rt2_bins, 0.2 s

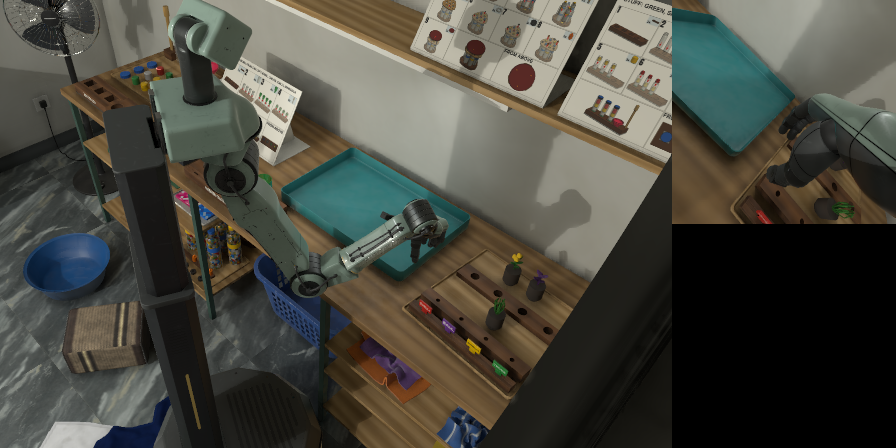R 590 -40 182, 0 1 -100, 79 61 0, 60, tips 20 17 149, 30 96 150, 8 96 150, -14 48 79. Base. Camera -116 -1086 1400, 28 68 -68, 93 -36 3

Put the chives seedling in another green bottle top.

0 149 96 126 128 128 127 122 128 128 128 128 128 128 128 128 128 128 128 128 128 128 128
